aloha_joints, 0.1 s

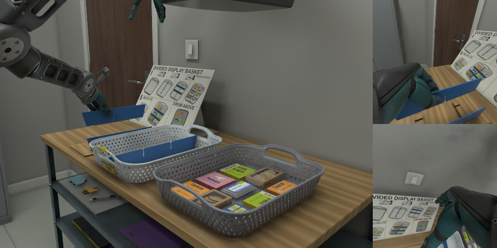R joints 122 12 -129 77 -59 104 -7, 543 -147 463, 9 2 -100, -54 -84 -7, 96, tips 15 -12 123, 21 106 124, 4 106 125, -13 107 122. L joints 27 45 -67 99 21 -20 76, 487 67 126, 1 -61 -79, -99 11 -9, 0, tips 15 -39 124, 21 -54 125, 4 -53 124, -13 -49 121. Torso joints 590. Base. Camera -530 591 367, 73 -64 -25, -66 -75 0
[0.473, 0.780, -1.167, 1.727, 0.358, -0.349, 1.320, 0.00, 0.015, -0.039, 0.124, 0.021, -0.054, 0.125, 0.004, -0.053, 0.124, -0.013, -0.049, 0.121, 2.128, 0.207, -2.245, 1.352, -1.026, 1.808, -0.129, 1.00, 0.015, -0.012, 0.123, 0.021, 0.106, 0.124, 0.004, 0.106, 0.125, -0.013, 0.107, 0.122, 0.590, 0.000, 0.000, 0.000]

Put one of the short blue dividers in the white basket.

[0.225, 0.757, -0.952, 1.890, 0.086, -0.525, 1.490, 0.00, 0.016, -0.050, 0.120, 0.020, -0.047, 0.123, 0.004, -0.052, 0.123, -0.013, -0.048, 0.120, 2.128, 0.206, -2.245, 1.351, -1.026, 1.810, -0.129, 1.00, 0.015, -0.012, 0.123, 0.021, 0.106, 0.124, 0.004, 0.106, 0.125, -0.013, 0.107, 0.122, 0.590, 0.000, 0.000, 0.000]
